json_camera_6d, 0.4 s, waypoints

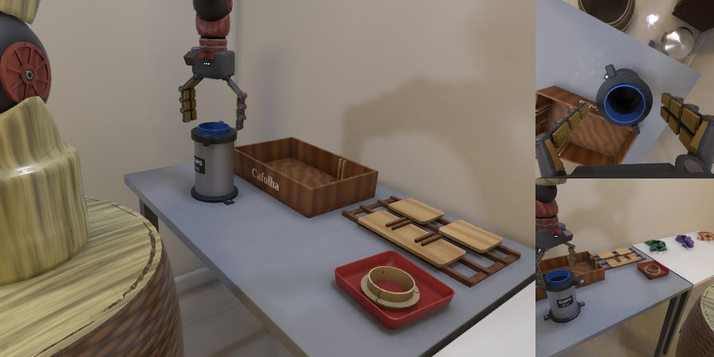R -133 -131 1011, -4 93 38, -89 -20 40, 132. Camera 448, 4 -93 -38
{"arm": {"position": [-0.133, -0.131, 1.011], "rotation": [-0.446, 0.321, -0.836, -0.894, -0.202, 0.399], "gripper": 0.132}}

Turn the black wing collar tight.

{"arm": {"position": [-0.132, -0.131, 1.011], "rotation": [0.416, 0.358, -0.836, -0.909, 0.122, -0.400], "gripper": 0.132}}
